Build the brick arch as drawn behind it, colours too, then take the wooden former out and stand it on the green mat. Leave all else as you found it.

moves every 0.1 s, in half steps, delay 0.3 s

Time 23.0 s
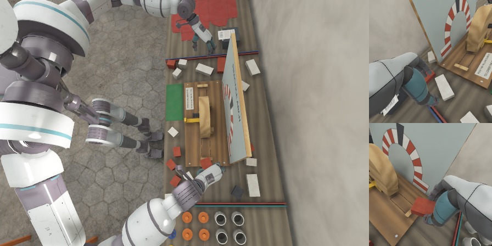C572 R504717256494598518595500531049t521522653i530591655m506591655e388663172 L501720436493599489414500552074t521489653i530395655m506395654e378656493

L505524482508566488500
L503526482508566486500
L503524482505566484500
L501526484503568484500
L502526484502568486500
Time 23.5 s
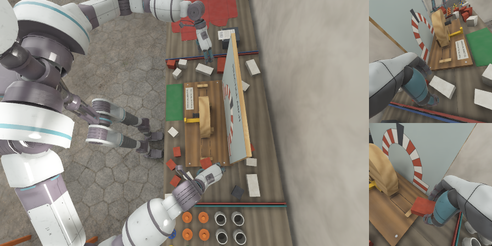C572 R504717256494598518595500531049t521522653i530591655m506591655e388663172 L503727432500600500457500590074t521489653i530395655m506395654e388666486

L501526484500566486500
L500530486500562486500
L500532488498554488500
L500532492498540492500
L500528496498526496500
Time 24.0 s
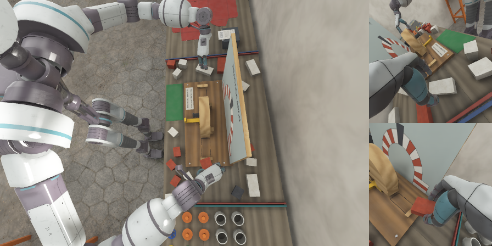C572 R504717256494598518595500531049t521522653i530591655m506591655e388663172 L504733427513599497515500599074t521489653i530395655m506395654e399672479

L498522498500512498500
Rt502519497m500493498 L498512500
L500504502
hold
hold
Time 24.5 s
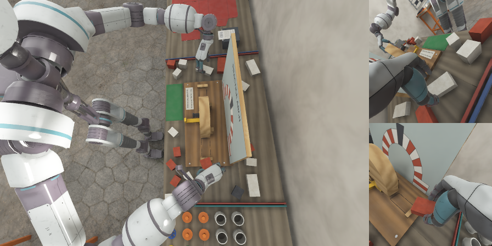C572 R504717256494598519595500531049t521522653i529591655m506591655e388663172 L504740425518598490546501589074t521489653i530395655m506395654e404676474

hold
hold
L496504502502500500500t500497500i500504500m500503500
L492512502t500495500i500505500m500505500e496494506
L490526502i500505500m500505500
L494534504t500496500i500505500m500505500
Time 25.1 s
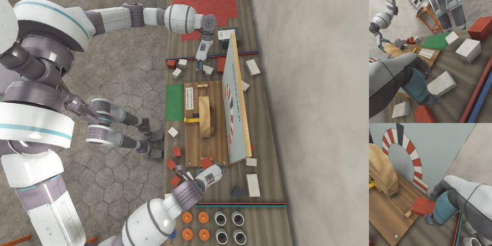C572 R504717256494598519595500531049t522522653i529591655m506591655e388663172 L504741425518598491546500589072t521489653i530396655m506396654e404676474

L496536502t500496500i500505500m500505500
L500528500t500496500i500505500m500505500
L500514500502500500500t500496500i500505500m500505500
L500504500t500496500i500505500m500505500
Lt500496500i500505500m500505500
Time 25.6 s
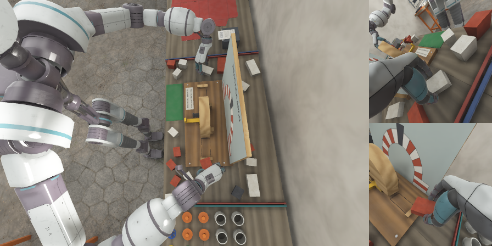C572 R503717256494598519595500531049t522522653i529591655m506591655e388663172 L503748426518598491546500589059t521482653i530404655m506403654e403677474

L500500500t500501500i500499500m499500500
Lt500493499i500504499m500501499
Lt501486498i500508499m500504499
Lt501480497i500512498m500506499
R492498494496502496500 L500498500t501482497
R475500483490508488500 L500494500t501480497i500513498m500508499
R455500467479512479500 L498484498m500508498
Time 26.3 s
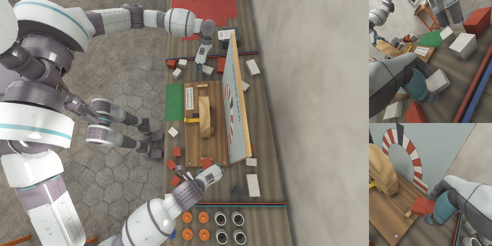C572 R504717256494598519595500531049t522522653i529591655m506591655e388663172 L503749426518598492546499589050t521478653i530408654m506408654e403678473

R437498454473516471500e431428458 L496466498
R430488446475510473500e434390450 L492452492500496500500
R436474444485502480500e450358452 L483442481502488500500
R448466442494494490500 L477444471502484502500
R458462443502490500500 L473448461502480500500
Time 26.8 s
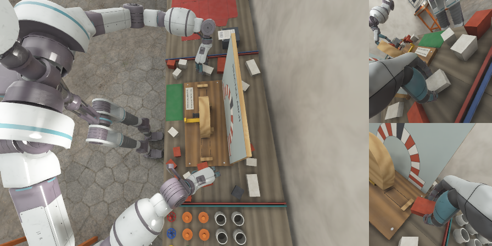C572 R497717250508599506597491524049t522522653i529591655m506591655e378655167 L503747426518598492546499589049t521478653i530409655m505409655e403677474

R470458445506486506500 L471452455502476500500
R474456447510486510500e510314502 L466458449504474500500
R484464448510490512500e520340513 L469460453504474500500
R496474450510496516500 L471464457502478500500
R505482456511500518500 L475468461502478502500
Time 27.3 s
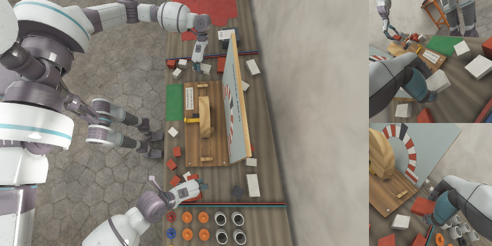C572 R484709236516599502594484530049t522522653i529591655m506591655e371613158 L497733418519598497532496595049t521478653i530409655m505409655e396672480

R509484456510500516500 L477470461502480502500
R513486458510500516500 L475464459502476502500
R517492461510502516500 L464458451502472502500
R521496469509504516500e625392590 L458450441504468502500
R515498482506502512500e582440561 L450444434504464502500
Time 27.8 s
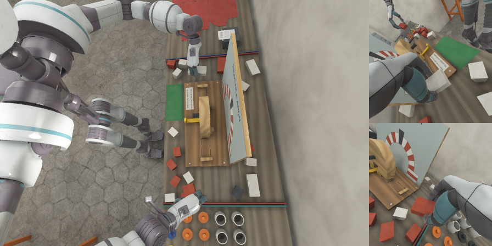C572 R482703224504599512594492533049t522522653i529591655m506591655e381578164 L491724407518598505512493599049t522478653i530409655m505409655e391669483

Re533474527 L446436426504460502500
Re506494506 L443444416504460504500
Rt500519497 L453448407502464502500
L465472401498470500500
L479488397496476494500
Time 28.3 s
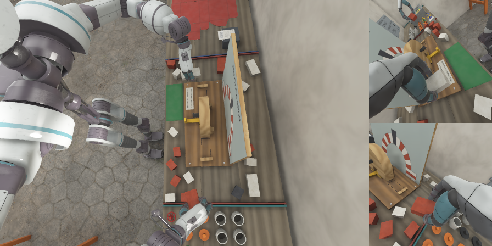C572 R485702219493598519595501532049t522522653i529591655m506591655e404556180 L480712393514598514482488598049t522478653i530409655m505409655e389667485

L487498390496482492500
L488502384498484492500
L488502382498486490500e553584402
L486502382498486490500
L486504384498486490500
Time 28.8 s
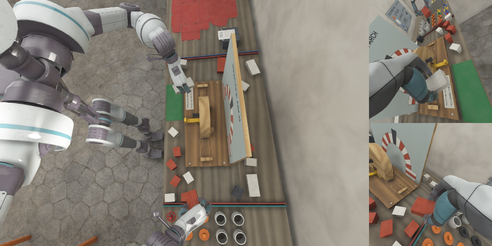C572 R485702218493598519595501532049t521522653i529591655m506591655e404556180 L472705367512598517458490590049t522478653i530409655m505409655e399680474

R500496500 L488502384498486488500
L488504382498486490500
L488506382498486490500
L488504382498486490500
L488506384498486490500
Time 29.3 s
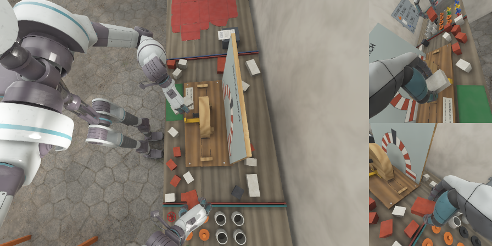C572 R485702218493598519595500532049t521522653i529591655m506591655e404556180 L469706337518597517446495584049t522478653i530409655m505409655e411699447

L488504384500486490500
L488506384500486490500
L492506388500484490500
L501512396500480492500
L523522417500472496500
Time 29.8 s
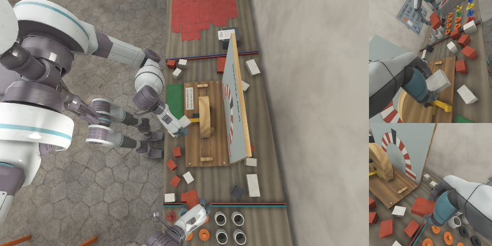C572 R485702218493598519595501532049t521522653i529591655m506591655e404556180 L467708308523596518435501576049t522478653i530409655m505409655e419711415

L548534442498464500500
L575546472494452504500
L594554491492444508500e494504440
L602560501492440508500e498500442
L602562503490440508500e512488450
